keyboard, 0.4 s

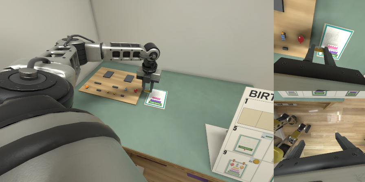R 388 287 -103, 0 100 0, 100 0 -7, 100. L 57 419 454, -1 100 0, 95 1 -31, 29. Base. Head 49 44. Camera 1324, 0 69 72, 100 0 0

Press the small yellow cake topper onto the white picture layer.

L> d51 f21 w2 x8
